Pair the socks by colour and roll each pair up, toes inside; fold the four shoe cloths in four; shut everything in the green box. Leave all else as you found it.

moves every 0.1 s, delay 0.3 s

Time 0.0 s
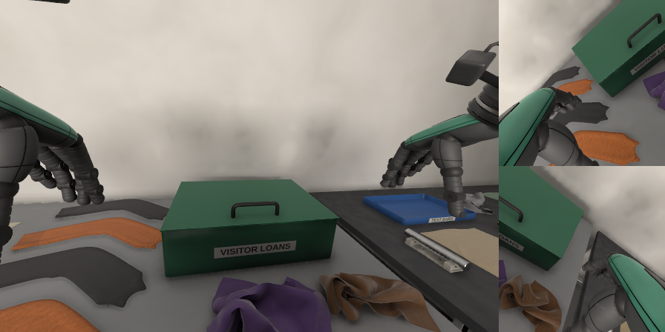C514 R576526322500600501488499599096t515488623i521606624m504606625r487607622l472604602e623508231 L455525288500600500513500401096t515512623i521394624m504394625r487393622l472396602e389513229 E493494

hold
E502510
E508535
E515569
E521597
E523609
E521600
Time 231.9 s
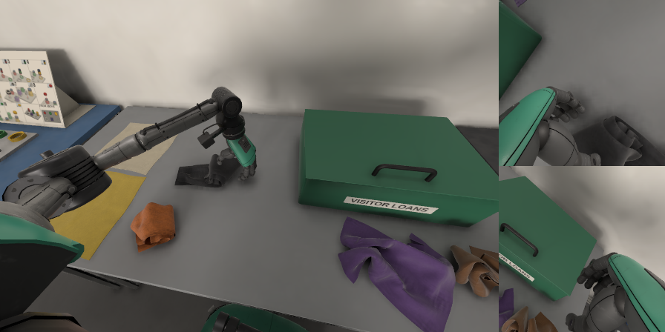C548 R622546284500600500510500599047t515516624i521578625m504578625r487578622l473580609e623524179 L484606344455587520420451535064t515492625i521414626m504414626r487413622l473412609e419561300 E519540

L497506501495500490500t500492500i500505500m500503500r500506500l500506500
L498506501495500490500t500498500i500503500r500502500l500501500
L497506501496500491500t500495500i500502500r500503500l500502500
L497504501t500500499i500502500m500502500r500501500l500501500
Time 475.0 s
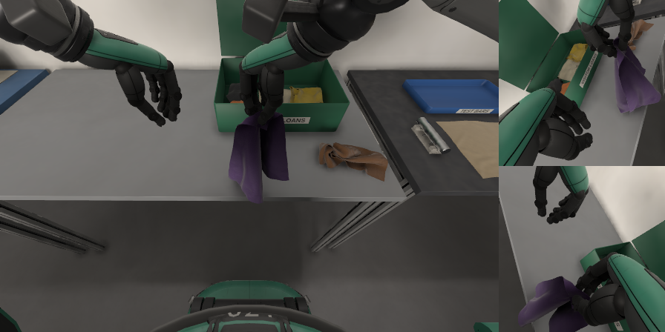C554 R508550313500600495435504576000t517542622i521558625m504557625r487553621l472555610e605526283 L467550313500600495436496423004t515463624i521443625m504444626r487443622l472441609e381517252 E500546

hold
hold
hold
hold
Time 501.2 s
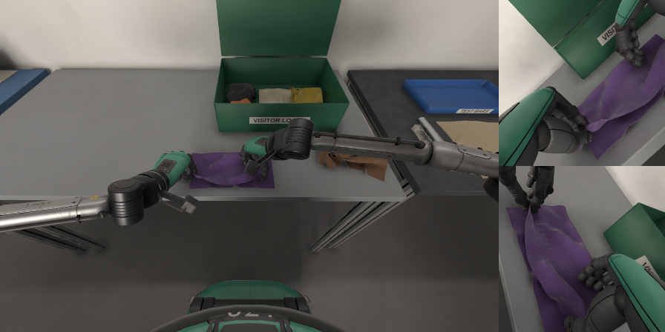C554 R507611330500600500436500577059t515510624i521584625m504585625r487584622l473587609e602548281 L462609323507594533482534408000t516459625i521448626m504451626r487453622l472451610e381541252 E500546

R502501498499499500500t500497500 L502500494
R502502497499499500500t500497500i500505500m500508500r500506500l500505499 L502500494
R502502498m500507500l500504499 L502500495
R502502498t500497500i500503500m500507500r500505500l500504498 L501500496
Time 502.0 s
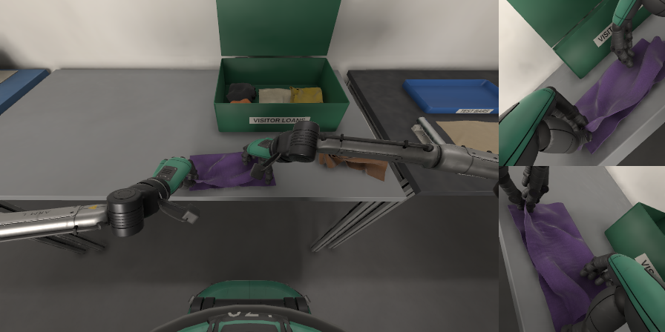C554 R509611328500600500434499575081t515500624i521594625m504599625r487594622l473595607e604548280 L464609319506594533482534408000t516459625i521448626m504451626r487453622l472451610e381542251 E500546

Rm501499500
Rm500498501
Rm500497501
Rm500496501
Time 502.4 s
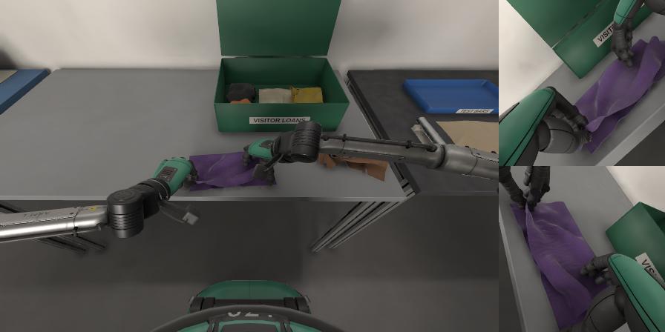C554 R510611328499600500434499575085t515498624i521596625m504601625r487596622l473595607e605548279 L464609319507594533482534408000t516459625i521448626m504451626r487453622l472451610e381542251 E500546

Rm500495501
R500501500499500499500t500501500i500499500m500497500r500499500l499500500
R499499501495500495500m500495500
R497496503490500491500t500505501i500498500m500499500r500496500l500498501e483488517
R496496504489500491500t500510501i500495501m500498501
R496497505490501492500t500505500i500495500m500495501r500496500l500496501
R496498505492502493500m500494501r500495500l500496501
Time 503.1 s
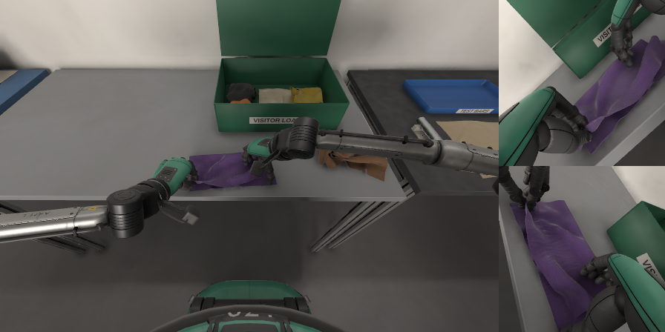C554 R509610328504600496434505575083t515499624i521595625m504598625r487595622l472594607e604547281 L464609319506594533482534408000t516459625i521448626m504451626r487453622l472451610e381542251 E500546

R496500504493501494500t500502499i500496499m500493500r500495500l500496501
R496501504494501495500t500503500i500496500m500489500r500495500l500495501
R496501504495502496500t500506500i500493500m500488500r500495500l500494500
R497501503497502497500m500494500r500495500
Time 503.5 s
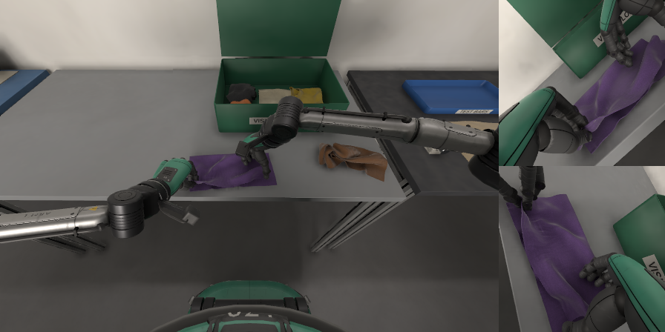C554 R508609330514598483436522574071t515505625i521589626m504593625r487589622l473589609e596544287 L464609319507594533482534408000t516459625i521448626m504451626r487453622l472451610e381542251 E500546

R497502503499501499500t500506500i500495500m500495500r500495500l499496500
R498503502503501502500i500495500m500495500r500495500l499495500
R499504501507500506500t500504500i500495500r500495500
R501505499511500509500t500504500i500496500m500496500r500495500l500497500
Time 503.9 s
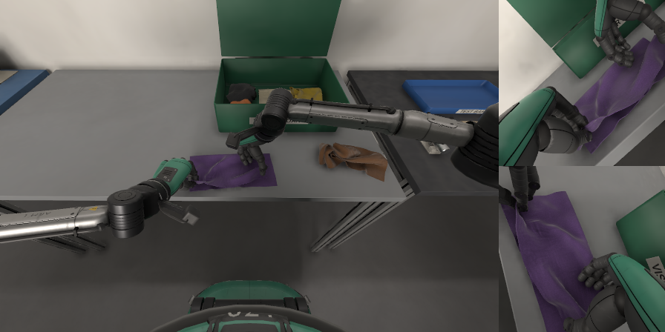C554 R506609331518596478439529574056t515511624i521582625m504581625r487583622l473583609e591543290 L464609319507594533482534408000t516459625i521448626m504451626r487453622l472451610e381542251 E500546

R503506497513500510500t500504500
R503505497512500510500t500504500i500498500r500494500l500495500
R502505497510500509500t500509499i500495500m500497500r500493500l500494500
Rt501514497i500492499m500496499l500494500
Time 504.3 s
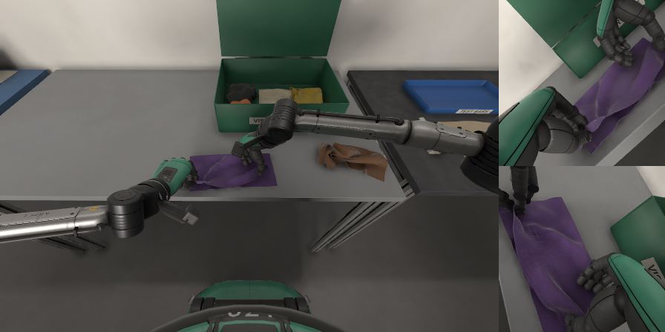C554 R506610332507599492437511577044t515516624i521575625m504575625r487576622l472578609e597546286 L464609319507594533482534408000t516459625i521448626m504451626r487453622l472451610e381542251 E500546

Rt501511498m500496500r500496500l500496500
Rt500505500m500497500r500496500l500496500
Rt500499501i500499500r500496500l500496500
Rt499497501m500498501r500496500l500496500
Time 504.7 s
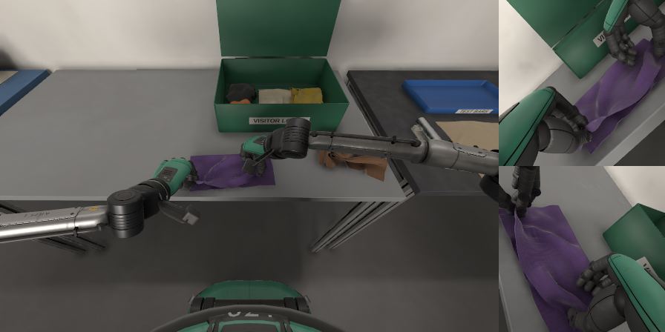C554 R506611331499600501437499577030t516526623i521570625m504572624r487570622l472572609e601548283 L464609319507594533482534408000t516459625i521448626m504451626r487453622l472451610e381542251 E500546

Ri500500501r500497500l500497500
Rt499496501l500498500
Rr500498500l500498500
Rm500499500
Rm500498500l500498500
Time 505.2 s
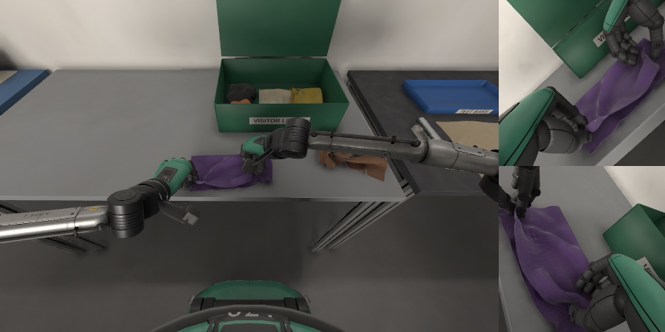C554 R506611332499600501437499577026t515527623i521567625m504569625r487564622l472566609e601548283 L464609319507594533482534408000t516459625i521448626m504451626r487453622l472451610e381542251 E500546

Rr500499500l500499500
R502502499t500496500i500502500m500501500r500503500l500503500
R502502498500499500500i500503500m500502500r500506500l500507500
R503502498500498500500t500490501i500509500m500509500r500514500l500513500
R503502498500498500500t500496501i500504500m500504500r500508500l500508500
R503502498500498500500t500490501i500509500m500509500r500509500l500509500
R503502497t499493501i500505501m500504501r500502500l500503500
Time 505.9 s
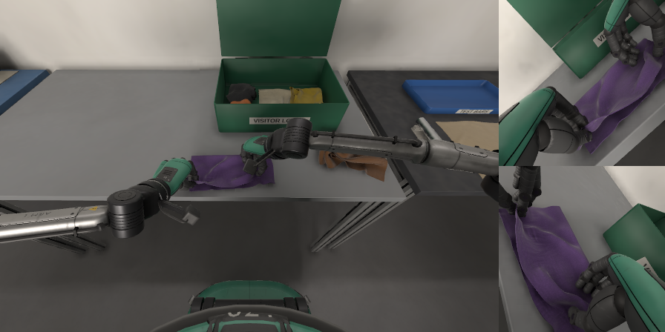C554 R506611331499600501436499576032t515524623i521570625m504571625r487569622l472572609e602548282 L464609319507594533482534408000t516459625i521448626m504451626r487453622l472451610e381542251 E500546

R503502497500498501500t499486500i500510500m500510500r500507500l500506500
R503502498t500491500i500503500m500505500r500502500l500502500
R503502498501498500500t500486500i500506500m501510500r500507500l500505500
R503502498t500490500i500501500m501506500r500503500
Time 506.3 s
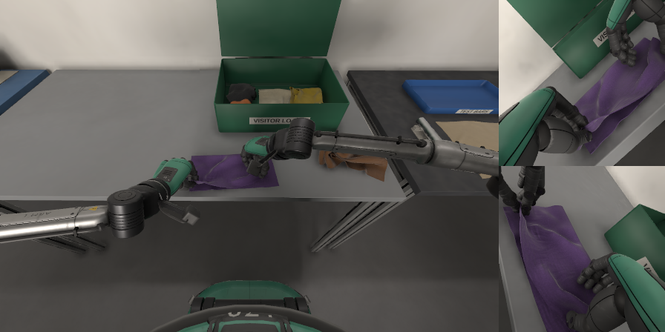C554 R507611330499600500434499575045t515518624i521578626m504578625r487577622l473579609e603548282 L464609319507594533482534408000t516459625i521448626m504451626r487453622l472451610e381542251 E500546

R503502498500498500500t500485499i500506500m501511500r500508500l500508499
R503502498t500489499i500503500m500507500r500504500l500504500
R503502498500498500500t500485499i500507500m500511500r500508500l500507499
R503502498t499490499i500506500
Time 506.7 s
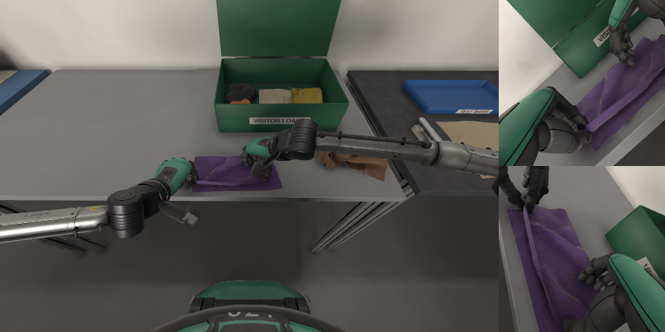C554 R508611330499600501432499573062t515508624i521583625m505587625r487583622l472585609e604547281 L464609319507594533482534408000t516459625i521448626m504451626r487453622l472451610e381542251 E500546

R503502498500498500500t499490499i500509500m499511500r500507500l500506498e503496499
Rt499495499i500507499
R501501500500499500500t500501500i500506499m499505500
Rt500509502i500498500m500498501r500497500l500497501
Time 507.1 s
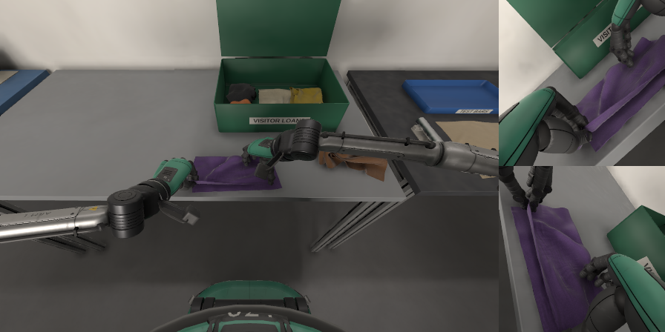C554 R509611329499600501430499572085t515493623i521591626m505596625r487591622l472592608e605547280 L464609319507594533482534408000t516459625i521448626m504451626r487453622l472451610e381542251 E500546

Rt501516503i500493501m500493501
Rt501520503i500489502m500491501
Ri500492501
Rt500512500i500495500m500495500r500498500l500499500
